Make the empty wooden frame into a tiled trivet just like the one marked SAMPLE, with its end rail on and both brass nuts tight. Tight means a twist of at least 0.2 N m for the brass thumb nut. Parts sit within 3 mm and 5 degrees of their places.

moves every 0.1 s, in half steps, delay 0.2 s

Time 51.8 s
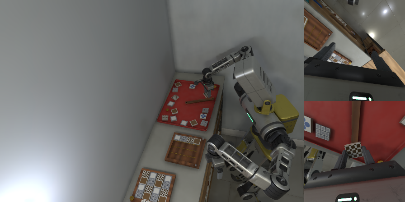C545 R547852598500600500465500594044e616773612 L532796415500600500520500402110e585763371

R441498406498476500500
R439498407498476500500
R439498407500476500500
R439500407500476500500
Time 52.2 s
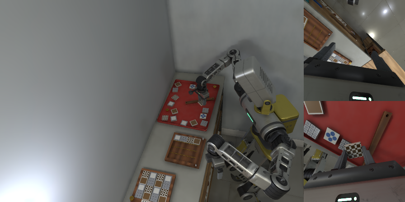C545 R535852578500600500449500586044e597779616 L532796415500600500520500402110e585763371

R439502409498476500500
R441502408498476500500e392540462
R441502406500476502500
R439502407500476502500
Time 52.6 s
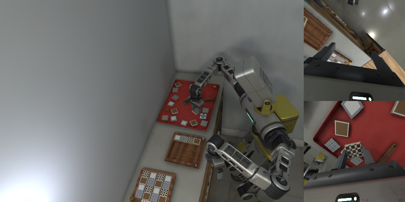C545 R522852558501600500435501576044e573790612 L532796415500600500520500402110e585763371

R441504406500476500500
R441506406500476500500
R441506406498476500500
R439506409498476502500
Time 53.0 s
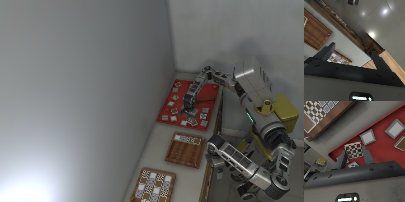C545 R509852538501600500422501563044e551797600 L532796415500600500520500402110e585762371

R439508409500476502500
R441508408500476500500
R441506408500478500500
R444506414498478502500
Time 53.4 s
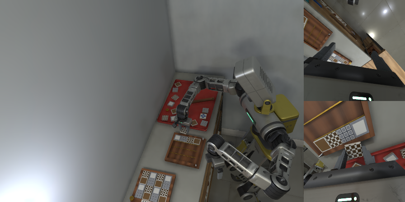C545 R496854519501600500412501548044e535802582 L532796415500600500520500402110e585762371

R455506432498482502500
R467504454498488502500
R483502479
R495500495500498500500
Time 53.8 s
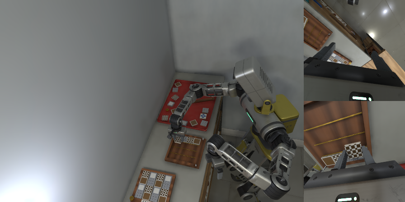C545 R486855502501600500406501535044e526803563 L532796415500600500520500402110e585762371

R500500500
hold
R500504500498500500500
R498520500491500504500
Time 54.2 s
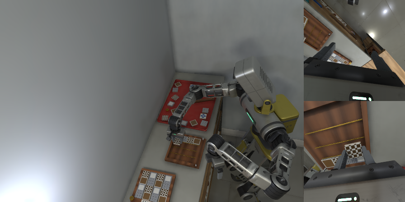C545 R485855500501600500406501534044e525802560 L532796415500600500520500402110e585762371

R498534500485500505500
R500534500
R500522500
R500510500
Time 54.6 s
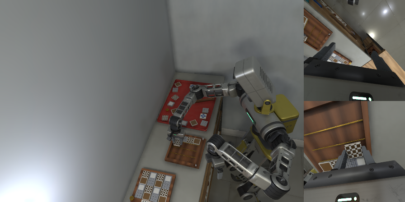C545 R484859500499600494406501533044e526805563 L532796415500600500520500402110e585762371

R501504504
R501504504508500498500
R500504502513500495510
R500504500511500496505
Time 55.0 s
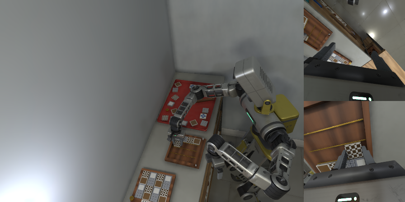C545 R484862501498600493406501533044e527806563 L532796415500600500520500402110e585762371

hold
hold
hold
hold
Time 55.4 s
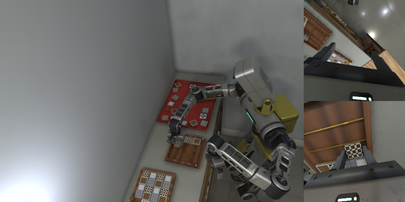C545 R484863501501600500406501534049e526806560 L532796415500600500520500402110e585762371

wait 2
R500474502
R501452506
R499448525500494502500
R498460549502490500503
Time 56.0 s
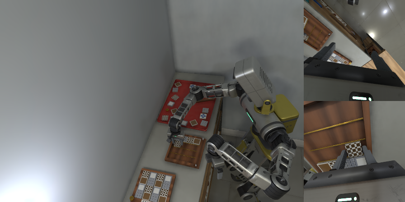C545 R484859501500600500406501533049e526805560 L532796415500600500520500402110e585762371

R498474576500484500500
R498486593500480500500
R498494603500478500500
R498496605500476500503
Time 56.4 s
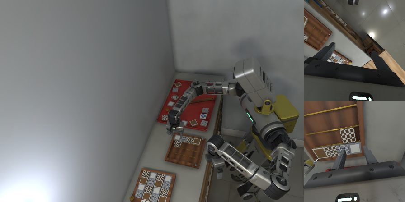C545 R484852513500600500403500525052e527801568 L532796415500600500520500402110e585762371

R499498607500476500500
R499502607502478500500
R496506605502478498500
R496508605500476498503
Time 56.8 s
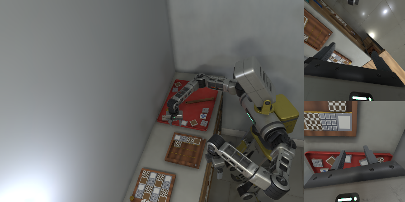C545 R484851533499600500400499510055e535799584 L532796415500600500520500402110e585762371

R499510607500476500500
R499512607500478500500
R498512603500478500500
R498512597500478500500
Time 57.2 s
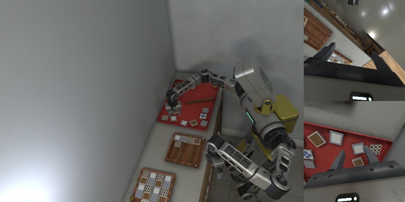C545 R483853555500600500400500493058e544798594 L532796415500600500520500402110e585762371

R498510576500484500500
R499506551502490500503
R499504525502494500500
R500502508
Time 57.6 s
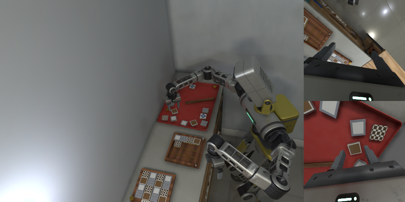C545 R483855576500600499403500478058e550797600 L532796415500600500520500402110e585762371

hold
hold
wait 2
R500524500
R498546500
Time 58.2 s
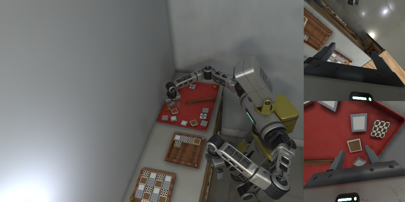C545 R483856578500600500403500476061e551797601 L532796415500600500520500402110e585762371

R500554500e497506497
R500542500e500502498
R500522500e502504500
hold
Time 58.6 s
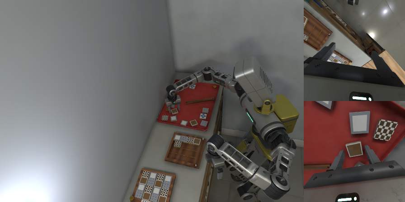C545 R483865578501600500403501476061e550798600 L532796415500600500520500402110e585762371

hold
R500500500500500500476
hold
hold
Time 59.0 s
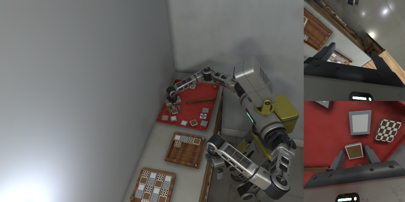C545 R483866578500600500403500476061e550799600 L532796415500600500520500402110e585762371

hold
hold
R500500500500500500491
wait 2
R500474500
R499448496
R502436481500504502500
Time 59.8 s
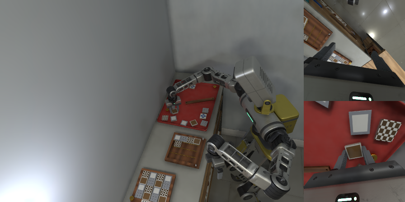C545 R483866578500600500403500476044e550799600 L532796415500600500520500402110e585762371

R508440461500508500500
R513458436500514500500
R514480415500516500500
R516492402500518500500
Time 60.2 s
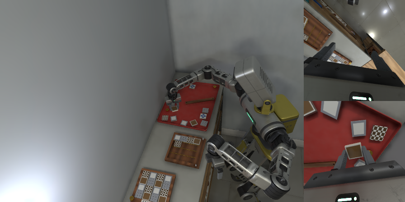C545 R484853573500600500402500480044e551796600 L532796415500600500520500402110e585762371

R517494400500520498500
R519496398498522498500
R519498398498520500500
R521502397500520500500
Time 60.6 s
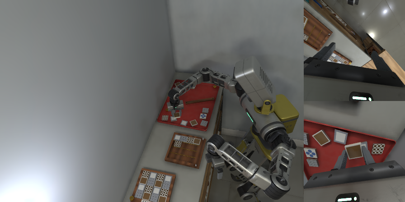C545 R487851552500600501400500494044e546797596 L532796415500600500520500402110e585762371

R519504398500520500500
R519506398500520500500e460506447
R519506400500520500500
R519508400498522500500
